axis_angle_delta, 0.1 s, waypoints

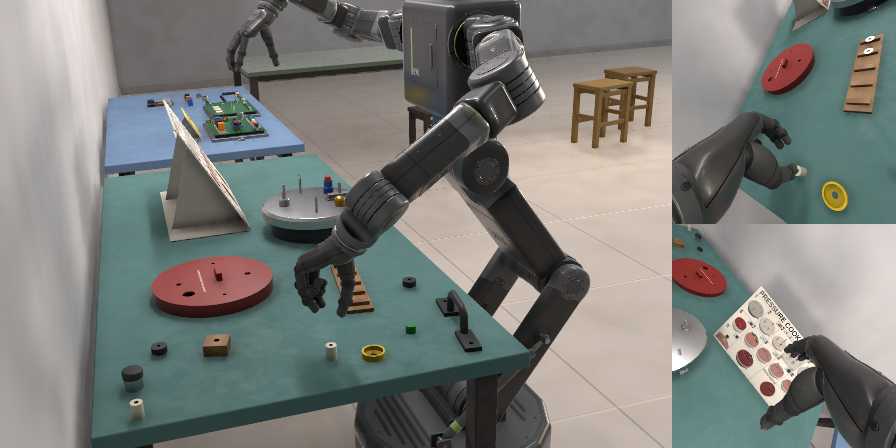R 393 -345 359, 0 0 -100, 94 34 0, 96, tips 15 -12 123, 21 106 124, 4 106 125, -13 107 122, -28 104 102. L 457 535 85, 0 -1 -100, -63 77 -1, 30, tips 15 -24 124, 24 -69 125, 6 -70 125, -10 -40 67, -21 -39 59. Base. Camera 719 1574 609, -24 -91 -34, -96 28 -5

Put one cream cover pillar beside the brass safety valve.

right position: 0.0 0.0 0.0; rotation: 0.11 -0.99 0.07 0.6; thumb: 0.0 0.0 0.0; index: 0.0 0.0 0.0; middle: 0.0 0.0 0.0; ring: 0.0 0.0 0.0; little: 0.0 0.0 0.0
left position: 0.6 2.0 -2.7; rotation: 0.31 0.23 0.92 1.2; gripper: 3.1; thumb: 0.0 0.0 0.0; index: 0.0 0.0 0.0; middle: 0.0 0.0 0.0; ring: 0.0 0.0 0.0; little: -0.1 -0.1 0.0
base: 0.0 0.0 0.0
